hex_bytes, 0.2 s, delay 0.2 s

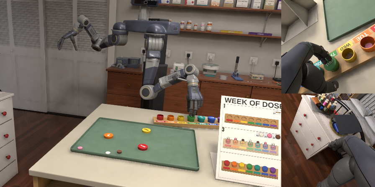R -523 190 1759, 0 100 0, -94 0 -35, 96, tips 15 -12 123, 21 106 124, 4 106 125, -13 107 122, -28 104 102. L 304 427 1218, 0 100 0, -8 0 100, 50, tips 15 -14 125, 24 -80 126, 7 -79 126, -10 -41 65, -21 -40 59. Base. Camera 1290, 2 27 96, 100 -7 0

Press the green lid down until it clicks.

7F280380480080080000080080080080080080080080080080080080080080080080A81389780080080079C80080080080180F7F1800800800800800800800800800800800800
